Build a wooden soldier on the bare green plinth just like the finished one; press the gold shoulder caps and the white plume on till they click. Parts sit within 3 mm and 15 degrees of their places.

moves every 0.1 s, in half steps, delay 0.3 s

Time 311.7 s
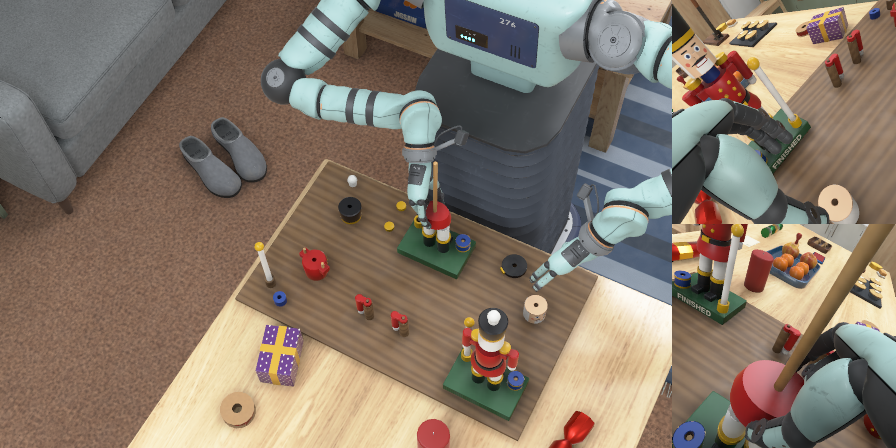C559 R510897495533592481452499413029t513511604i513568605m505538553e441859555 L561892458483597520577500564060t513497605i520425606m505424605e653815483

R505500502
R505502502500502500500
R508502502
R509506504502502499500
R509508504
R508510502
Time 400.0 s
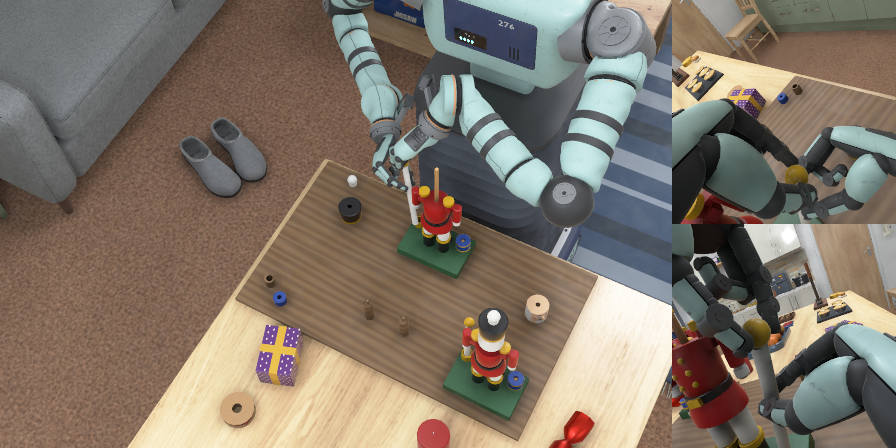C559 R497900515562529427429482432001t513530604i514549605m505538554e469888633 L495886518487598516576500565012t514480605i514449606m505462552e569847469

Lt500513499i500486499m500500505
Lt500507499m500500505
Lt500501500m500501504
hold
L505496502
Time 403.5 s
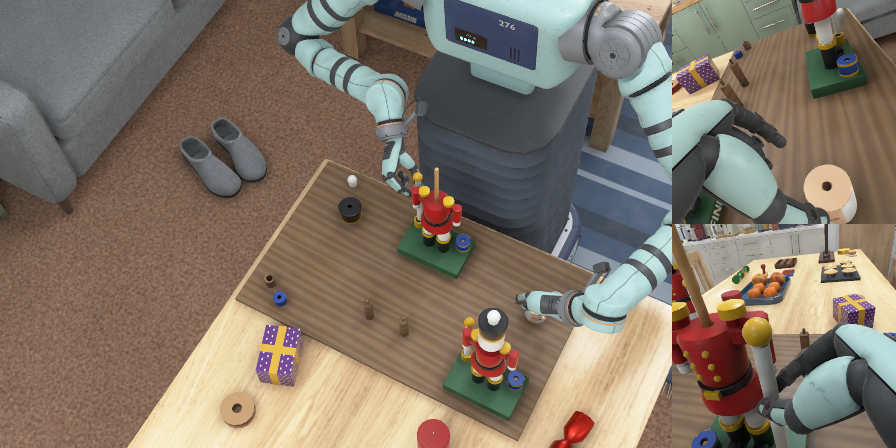C559 R502897508561561449437500423001t514530604i514549605m505538553e444882605 L557914452504592538599501488042t513498605i513424605m505464562e632869483

hold
hold
L503500501
L502500499
hold
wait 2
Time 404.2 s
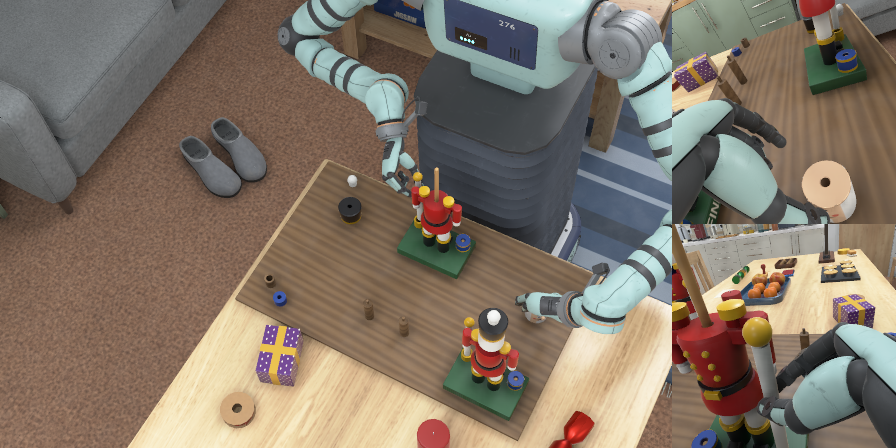C559 R502897508561561449437499423001t514530604i514549605m505538553e444882605 L557914451505593537599500488042t513498605i513424605m505464562e631870483

R505500502499500503500t502510497i501488496 L506520510t500497499i500506500
R506502503t502511497 L508538518
R506502503499500503500 L508540518t500497500i500506500
R504502502 L509534516500502500500t500495500i500506500
R503504501 L507528512i500506500
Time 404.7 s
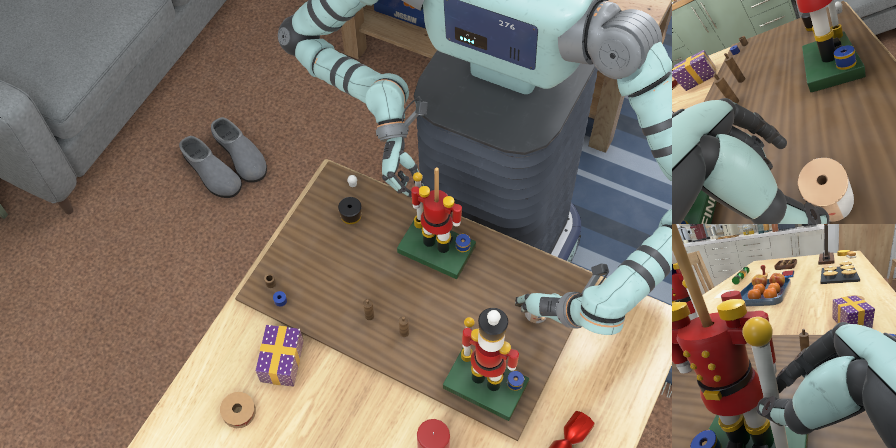C559 R502897509561561449437499423001t514530604i513549605m505538553e445882605 L557917452504593537599500488038t513496604i513427605m505464562e631871484

R504506500 L504520511t500496500i500505500
R505508502 L504510507t500496500i500505500
R505510502 Lt500495500i500499500
R505514502e484486500
R505516502 Lt500498500i500503500
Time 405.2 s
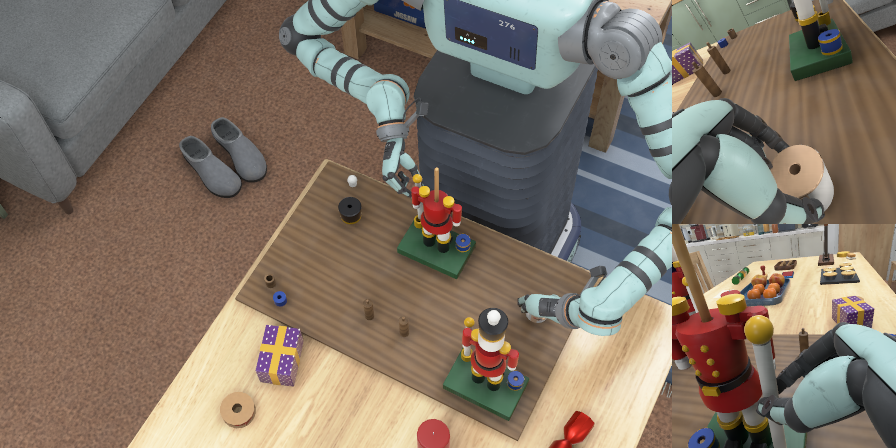C559 R502898509560561449437498423001t515530605i513549605m505538553e445882606 L558925456505593537599500487029t513491604i513435605m505464562e631875487

R504518500t497510496i502488495 Lt500495500i500510499m500500498
R504518500 Lt500490499i501515498m500500497
R505516502
R505512502 Lt501487498i502513498m500500497
R505512502 Lt501486498m500500497
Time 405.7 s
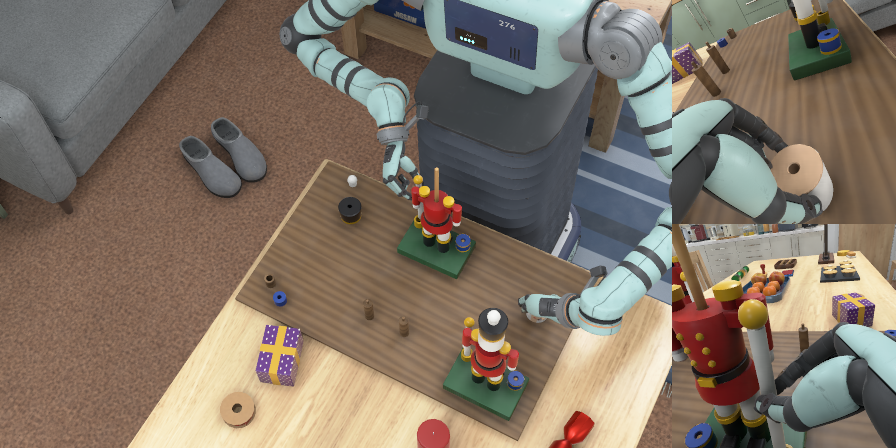C559 R502901509560561449437498423001t517530604i513548605m505538553e445883606 L558925456505593537599500487026t513488605i513436605m505464561e631875487

L503502501
Lt501487498m500500497
Rt496511496i502490496
hold
Lm500500498
hold
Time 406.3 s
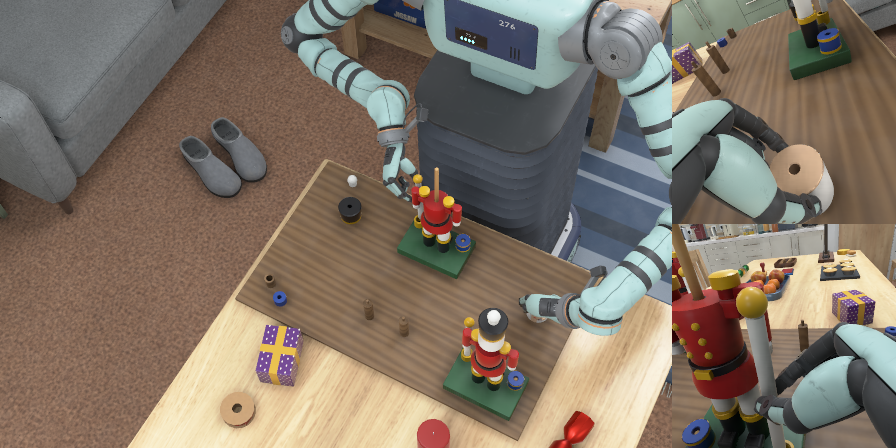C559 R502903509560561449437498423001t516529604i513548605m505538553e446883607 L558925456505593537599500487025t513488604i513437605m505463556e631875487

R505502502
R505500502500502500500
R504498500 Lm500499499
R505494502
R505496502497498502500
R505498502494498506500
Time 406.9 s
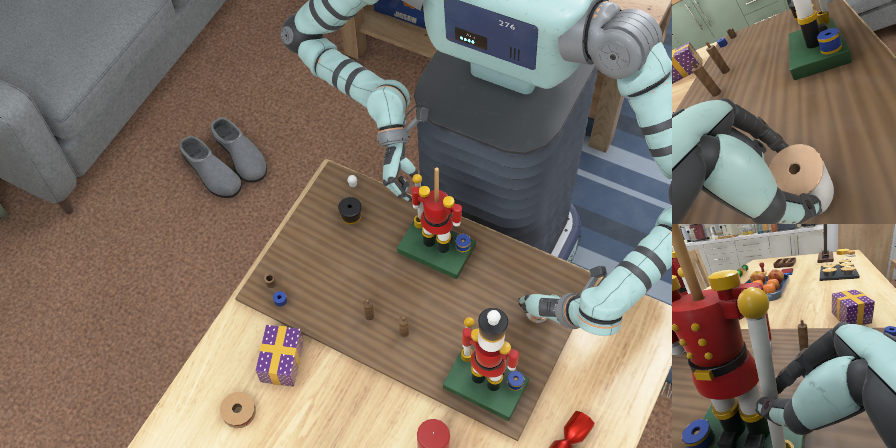C559 R502903509560561448436498423001t515529604i514548605m505538553e446883607 L558925456505593537599500487025t513488604i514437605m505463554e631875487

R504500502494500506500
R503500501495500503500
R504500500497500502500
Rt502511497i501489496
hold
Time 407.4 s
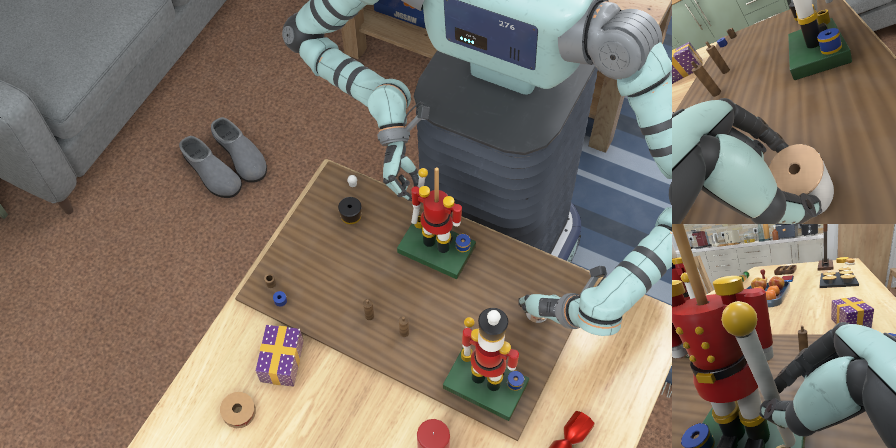C559 R502902509559561447436494423001t511529604i514548605m505538553e447884608 L558925456505593537599500487025t513488604i514437605m505462553e631875487

hold
R504500500509504492500
R504500500516508484500e481486483
R504498500519510480500
R503498498517510481500
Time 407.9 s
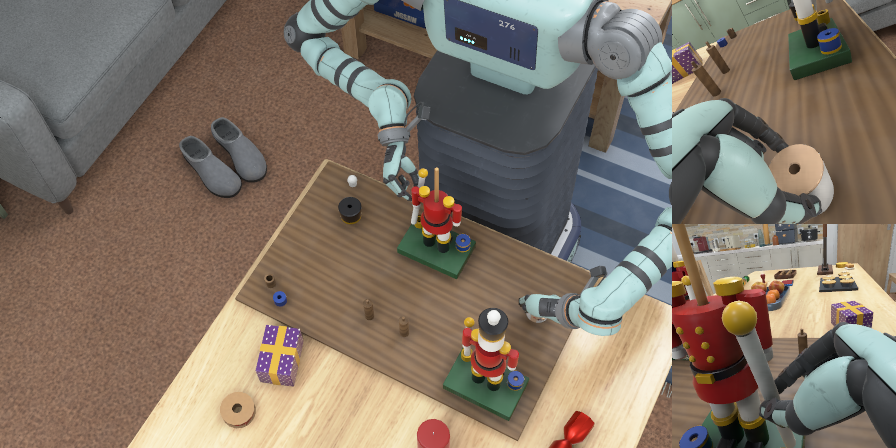C559 R501902509558560445436492423002t512529604i513548605m505538553e447884609 L558925456505593537599500487025t513488604i514437605m505462553e631875487

R503498498510506490500t503512496
R505500502
hold
hold
R504502500498500504500
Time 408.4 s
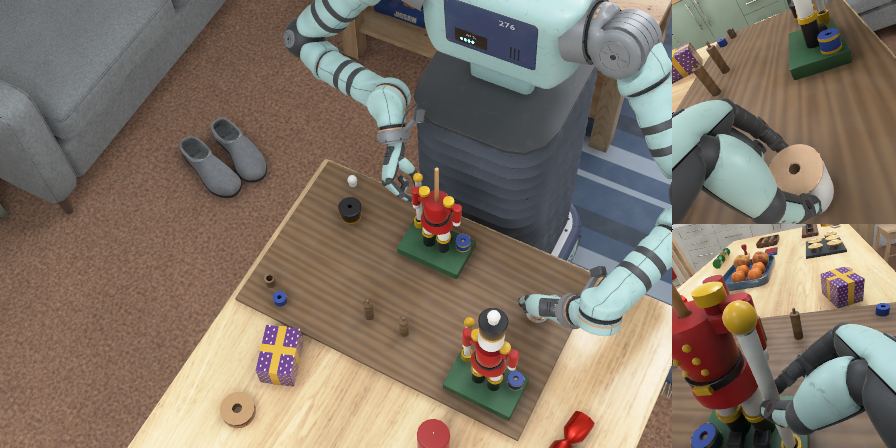C559 R501901508563559449431513429001t512529604i513548605m505538553e447885605 L558925456505593537599500487025t513488604i514437605m505462553e631875487

R503502501494500506500
R504502502494500506500 Lt502487498i500513497
hold
R505502502
R505502502498498501500
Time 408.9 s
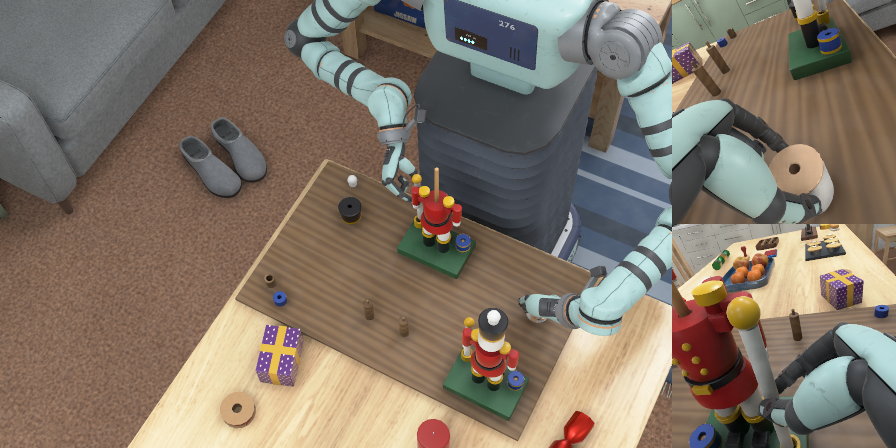C559 R501902508562559448431510429001t513529604i513549605m505538553e448885606 L558925456505593537599500487025t513488604i514437605m505462553e631875487

hold
hold
R504502500
R502504499
R503504501
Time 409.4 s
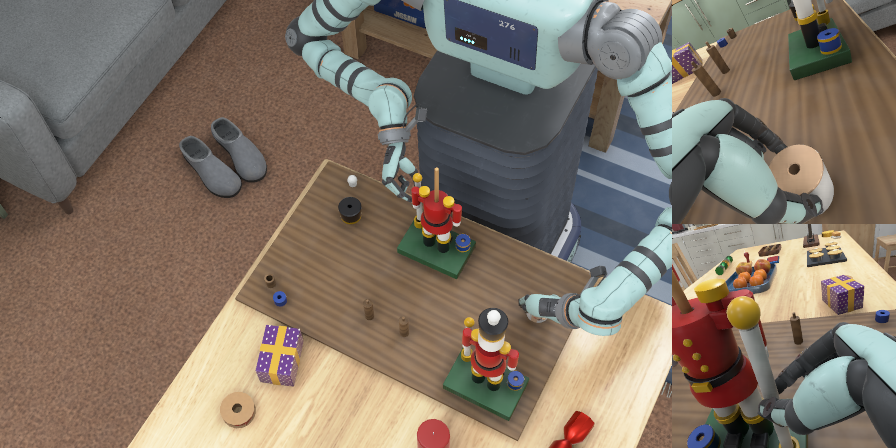C559 R501902509561559447431507428001t513529604i513549605m505538553e448885607 L558925456505593537599500487026t514488604i512437605m505462553e631875487

R505506502499500503500
R506508503498500504500 Lt500487498
R507508505497500502500
R506506503
hold
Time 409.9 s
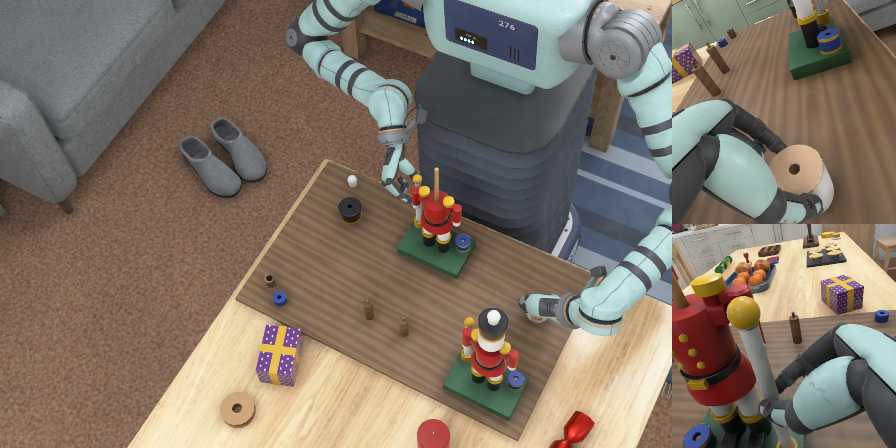C559 R501903508560559447431506428001t513529604i513549605m505538553e449885607 L558925456505593537599500487026t514488604i512437605m505462553e631875487

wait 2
R504502500
R505506502
R505512502
R503514501 Lt499487498i502512498
R503512501
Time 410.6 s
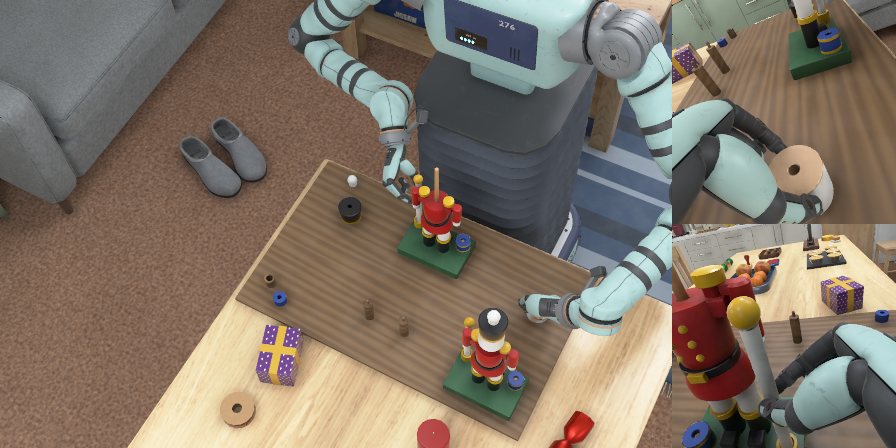C559 R501904509560559446431505428001t513529604i513549605m505538553e450886609 L558925456505593537599500487026t513488604i512438605m505462553e631875487

R505510502
R505506502
hold
hold
Rt501506498i501495498
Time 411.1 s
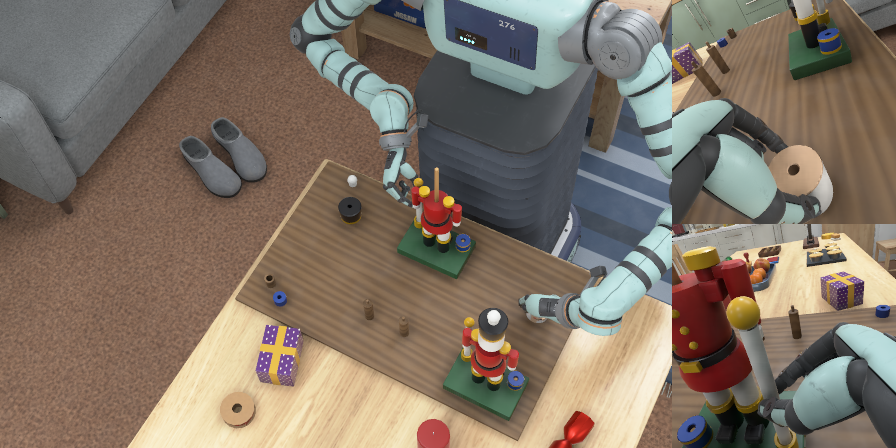C559 R502907509560559446431505428001t513529604i513549605m505538553e451887610 L558925456505593537599500487026t512488604i513437605m505462553e631875487

Rt499500500i500499500
Rt500499500i500501500
Rt500498500i500502500
Rt500498500i500502500
Rt500497500i500503500
Rt500494500i499506500m500499503
hold
Rm500499506
Ri500502500m500500503
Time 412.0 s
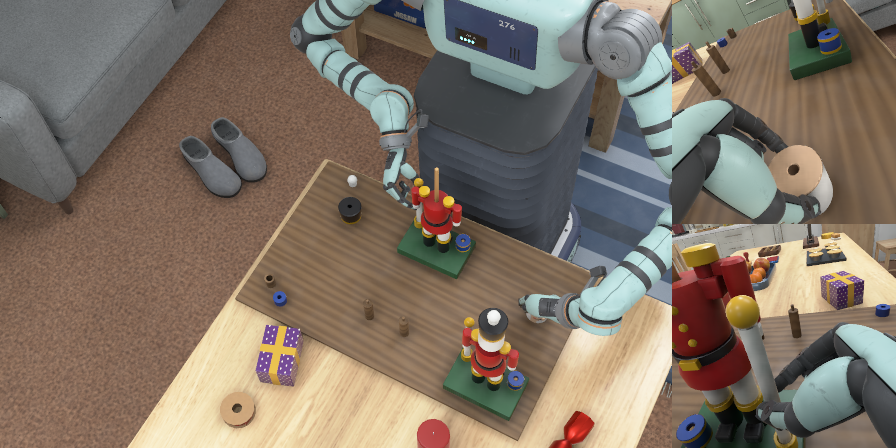C559 R502908509560559446431505428006t513526604i513552605m505538553e451887610 L558925456505593537599500487025t512488604i513437605m505462553e631875487

Rm500500502 Lt502487499
R503500501m500500502
R500498504e476482498
R494492510m500500502e471476502
R488484516m500500502e469470511
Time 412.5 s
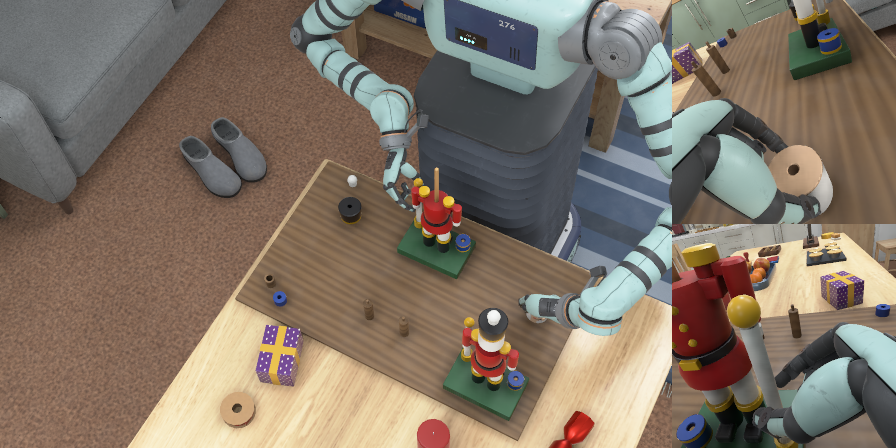C559 R502907509560559446431505428013t513521604i513557605m505537558e451887610 L558925456505593537599500487026t512488604i513437605m505462553e631875487

R484478521e466462517
R487482517m500500502e468466513
Re478478506
R504500502
hold
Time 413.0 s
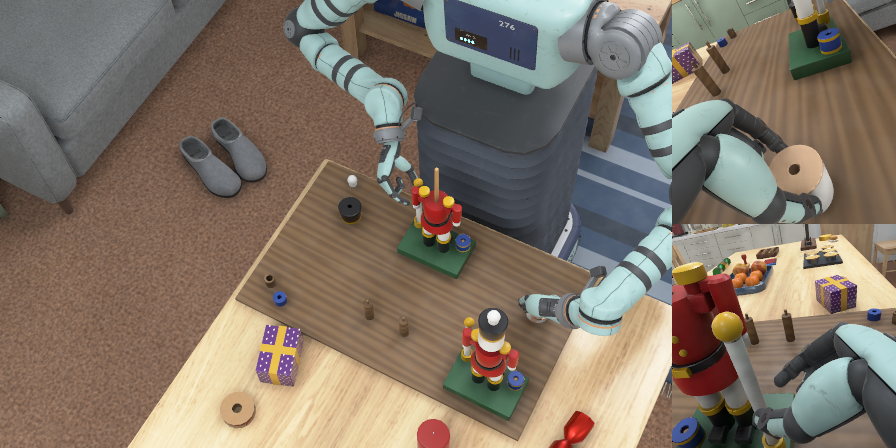C559 R498904512560559446431505428014t513521604i513558605m505536561e447882613 L558925456505593537599500487026t513488605i513437605m505462553e631875487

hold
Rt500499500i500502501m500500501
Rt500493502i500509502m499501509
Rt500482502i503520502m498512530
Rt500474500i506525499m499531540
Rt500476497i505519497m499549532
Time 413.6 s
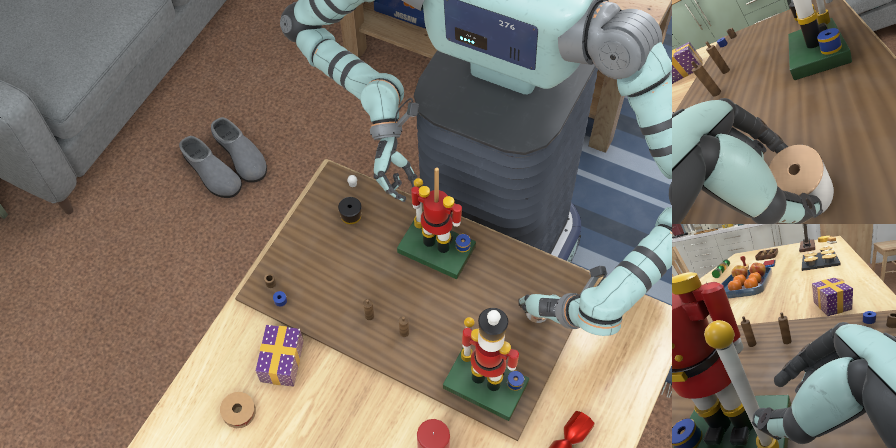C559 R497903513560559446431505428014t513521604i513558605m505536562e446881614 L558925456505593537599500487026t513488605i513437605m505462553e631875487

Ri505512497m501538514
Rm502526502
hold
Rm501506500
R495502496501502502500t500509501i500494501m500493500 L503496501
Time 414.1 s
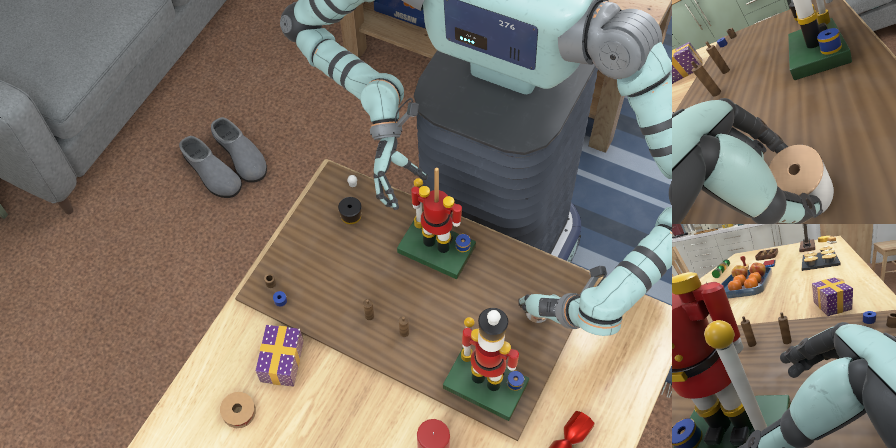C559 R497903513560559446431505428079t513492604i519585606m504581606e446881614 L558925456505593537599500487026t513488605i513437605m505462553e631875487

R478506485503504505500t500515501i500488501m500488500 L503486501
R456510472508504509500t500515501i500487501m500489500 L500482504500490500500
R430516457511508512500t500512500i500490500m500488500e450456457 L494486513500470500500
R413520448515510514500t500505500i500491500m500490500e448450449 L486490520500454500500t500487498
R408520447516510516500t500505500i500497500m500495500e454454448 L485492522500448500500e513520532
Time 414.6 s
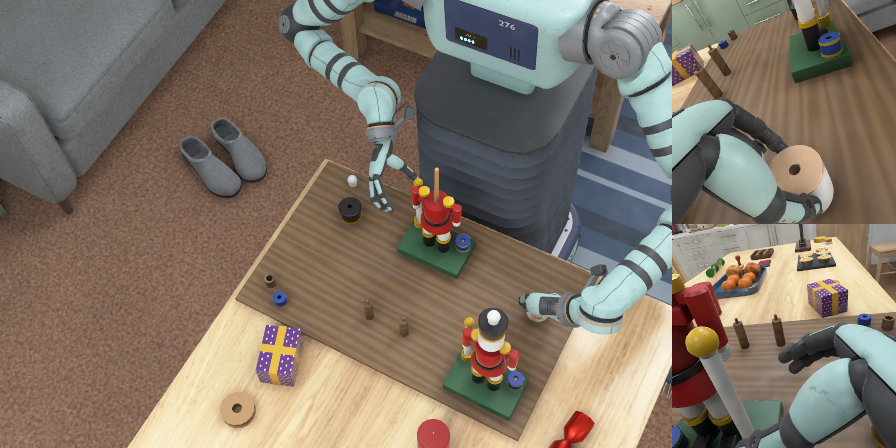C559 R493904510558561446429504429067t513501605i520579606m505580605e445881613 L558923456505593537599500488026t513488605i513437605m505462553e632874487

R407518445516512516500i500497500m500496500e462458446 L485494522501448502500
R408520444516512516500t500502500i500501500m500499500e468462444 L485494522501448502500
R408520444516510516500t500505499i500498499m500497499 L483492523498448501500
R409520446516510516500t500501500m500499500 L484494525498448501500
R409520446516512516500t500503500i500499500m500498500 L484494525501448502500
